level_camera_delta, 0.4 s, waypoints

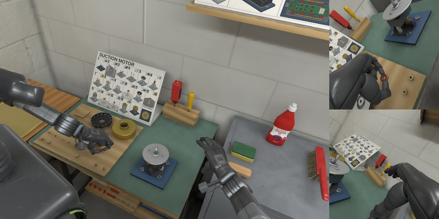R 195 716 579, -23 76 61, -16 -64 75, 96, tips 15 -12 123, 21 106 124, 4 106 125, -13 107 122, -28 104 102. L -221 808 653, 0 100 0, -86 0 -51, 7, tips 17 -31 107, 18 -62 108, 6 -44 63, -10 -42 56, -22 -42 51. Base. Camera 868, 4 64 77, 100 -7 0

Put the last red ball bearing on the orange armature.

R501500500500500500500t500500500r500500500 L654430480501515500493t501497498i501504498m500500500r500500500l500500500 B500500500
